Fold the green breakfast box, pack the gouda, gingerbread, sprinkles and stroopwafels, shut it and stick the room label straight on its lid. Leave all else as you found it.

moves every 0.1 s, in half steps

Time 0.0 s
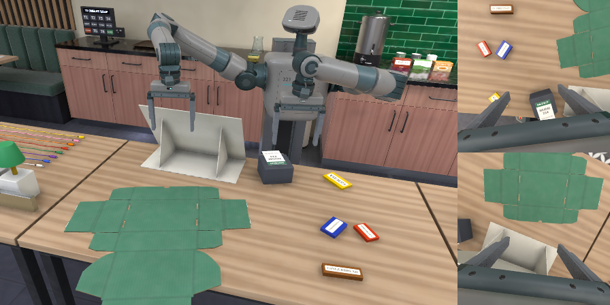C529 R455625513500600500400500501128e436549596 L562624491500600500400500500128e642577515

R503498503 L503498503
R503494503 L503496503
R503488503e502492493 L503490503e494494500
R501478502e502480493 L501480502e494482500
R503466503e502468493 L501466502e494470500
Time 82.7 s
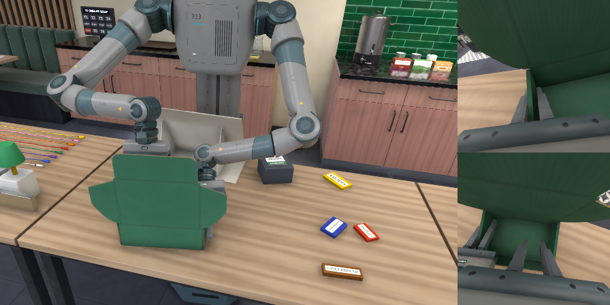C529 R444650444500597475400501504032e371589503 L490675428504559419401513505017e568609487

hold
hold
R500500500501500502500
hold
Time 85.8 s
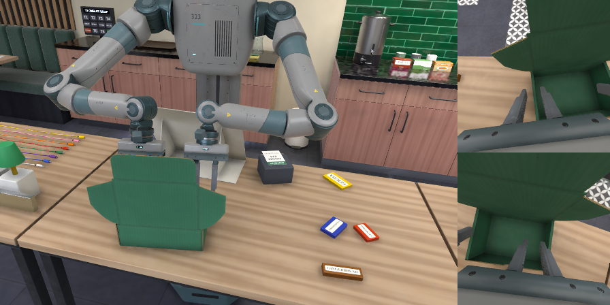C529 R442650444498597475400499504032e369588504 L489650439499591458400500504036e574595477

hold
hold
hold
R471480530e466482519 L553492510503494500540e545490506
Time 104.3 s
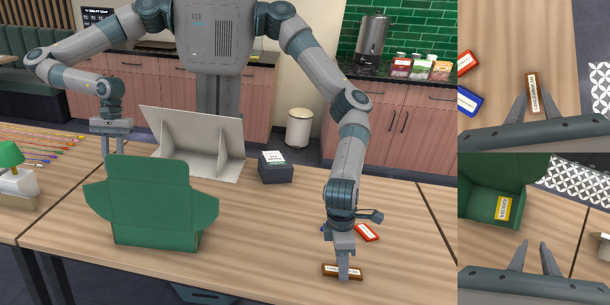C529 R410646475498597475400499504032e339576537 L588680404521598497485500401035e599586482

L495406507500502500500
L480376523500510500500e558450508
L460378545500520500500e561452516
L434398573500532500500e561462524
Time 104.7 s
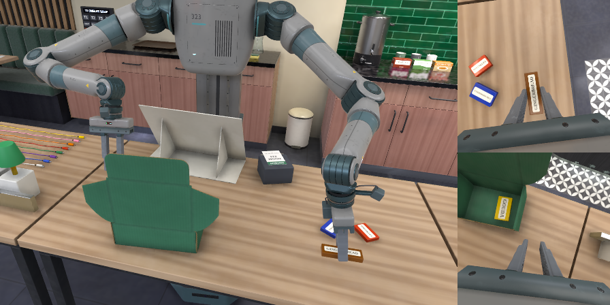C529 R410646475498597475400499504032e339576537 L584662408521598495479500402035e608580484

L414412593500542500500
L398424609503548500500
L391430615503552500500
L384438611503552500500
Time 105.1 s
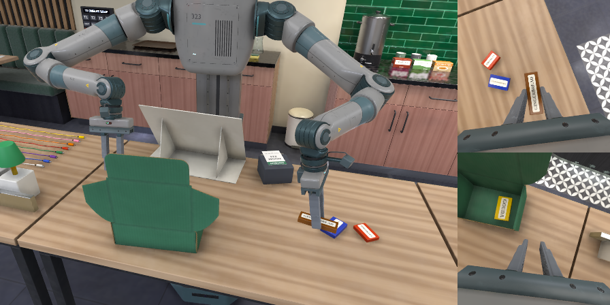C529 R410646475498597475400499504032e339576537 L568650424519598490454500411035e616576489

L376448602503554500500
L366462587503554500500e466506473
L354476573503554500500e445514461
L346488564501552502500e426520451
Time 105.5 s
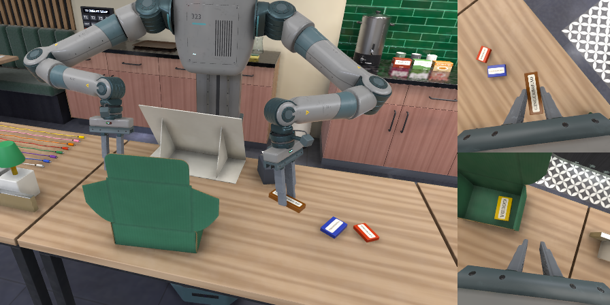C529 R410646475498597475400499504032e339576536 L547644437516598485430500429035e614576487

L340496559501552502500e410528448
L340498554501552502500e399528447
L341498548500554500500e390524447
L339500534500554500500e380520447
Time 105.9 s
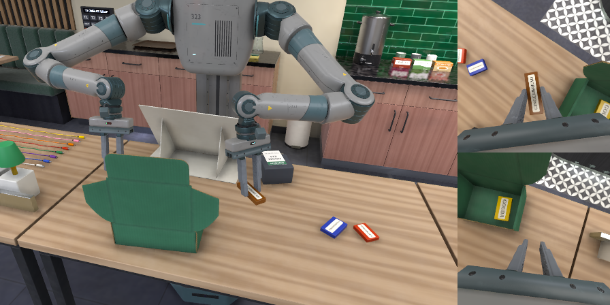C529 R410646475498597475400499504032e339576536 L521644445511598481412501453035e598581478

L334504519501554502500e373516448
L333506499501554502500e365508450
L330508483501552502500e360502454
L330510478498552501500e358496461
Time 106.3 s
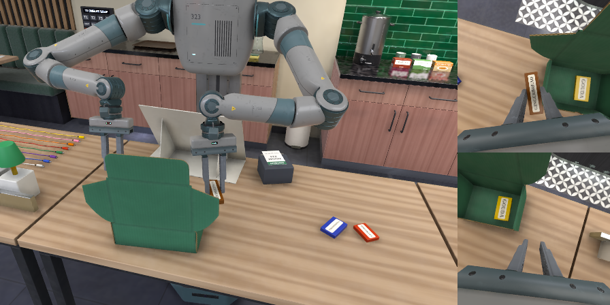C529 R410646475498597475400499504032e339576536 L493645445505598480402501481035e577583470

L339514476498550501500e365494469
L372532481498542501500
L413554485498528501500
L457584493498516501500
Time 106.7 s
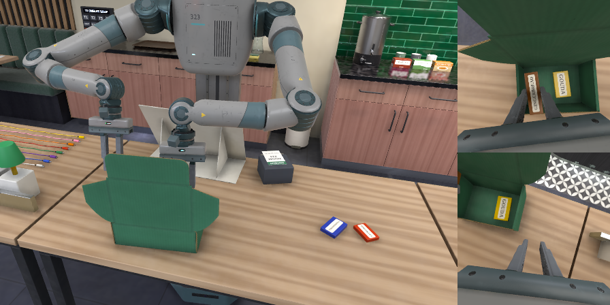C529 R410647475498597475400499504032e339576536 L472651442501598479400501503035e558583466

L485608497
L500628500e486558533
L504632502e486558536
L504610502e488546529
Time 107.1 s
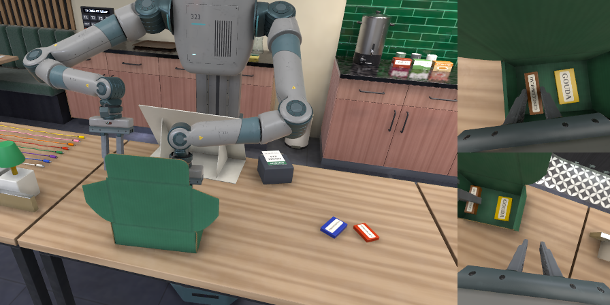C529 R410646475498597475400499504032e339576536 L471671441500598479400501506035e554591471

L505578503e490534522
L504542502
hold
hold
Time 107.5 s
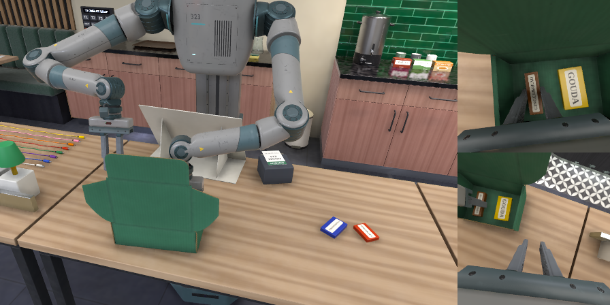C529 R410646475498597475400499504032e339576536 L471679441500598479400501505035e553596474

hold
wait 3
L505498503
hold
hold
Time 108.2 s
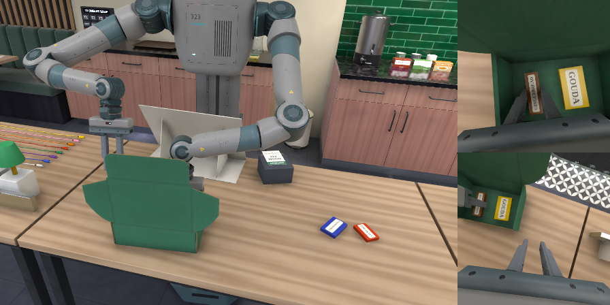C529 R410646475498597475400499504032e339576536 L471679441500598479400501505035e553596474

hold
hold
L501498502500500500515
hold
hold
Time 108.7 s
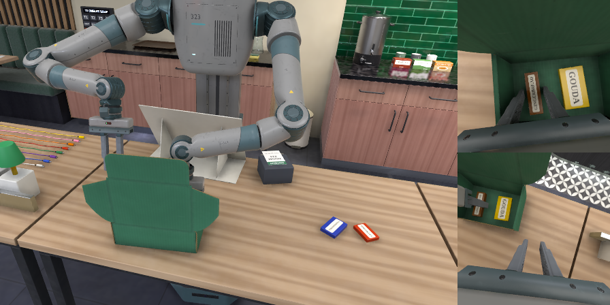C529 R410646475498597475400499504032e339576536 L471679441500598479400501505050e553596474

hold
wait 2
L503470500
L501420502
L503370500e515444466
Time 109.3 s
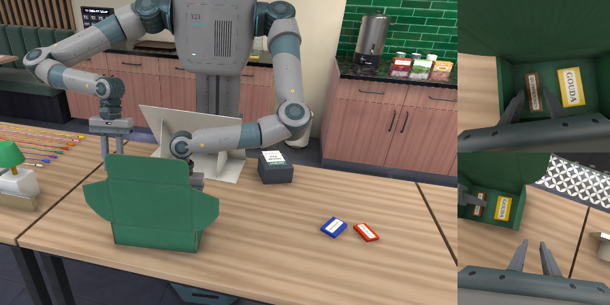C529 R410646475498597475400499504032e339576536 L471673441499598479400501505050e554594473

L504344502e514430459
L523350502500498500514e528430462
L554372504500496500500e553440473
L593406504500492500500e587456488
